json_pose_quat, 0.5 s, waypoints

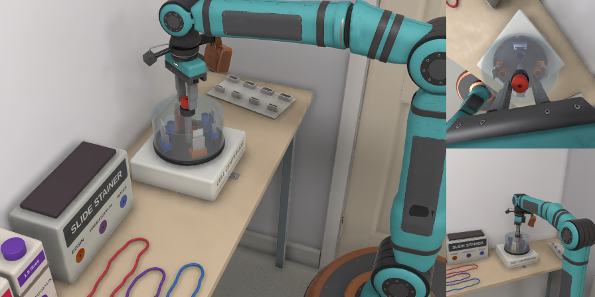R 629 -129 203, 0 0 -100, 71 -70 -1, 39. Camera 343 1014 943, 14 -79 -60, -99 -17 0
{"arm": {"position": [0.629, -0.129, 0.203], "rotation": [0.003, -0.923, -0.384, 0.001], "gripper": 0.039}}

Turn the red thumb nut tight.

{"arm": {"position": [0.629, -0.128, 0.204], "rotation": [-0.001, -0.556, -0.831, 0.001]}}
